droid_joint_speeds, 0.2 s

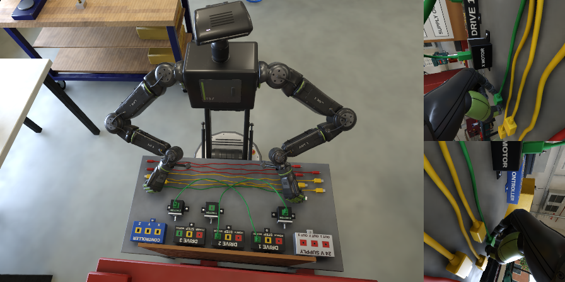R joints 45 52 -78 121 2 -106 45, 413 -329 13, -3 -75 -66, 100 1 -6, 8, tips 15 30 124, 15 62 126, 6 44 74, -10 40 66, -22 39 59. L joints 43 61 -77 123 0 -90 39, 426 355 13, 12 75 -66, -98 20 6, 9, tips 15 -31 125, 15 -66 126, 6 -43 74, -10 -40 66, -21 -39 60. Torso joints 455. Base. Camera 756 77 1137, -46 -10 -88, -8 99 -8

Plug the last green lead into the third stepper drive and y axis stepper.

[0.00, 0.00, 0.00, 0.00, 0.00, 0.00, 0.00, 1.00, 0.000, -0.017, 0.000, -0.003, 0.019, 0.002, 0.000, 0.000, 0.000, 0.000, 0.000, 0.000, 0.000, 0.000, 0.000, 0.00, 0.00, 0.00, 0.00, 0.00, 0.00, 0.00, 1.00, 0.000, -0.012, 0.000, 0.001, 0.013, 0.002, 0.000, 0.000, 0.000, 0.000, 0.000, 0.000, 0.000, 0.000, 0.000, 0.000, 0.000, 0.000, 0.00]
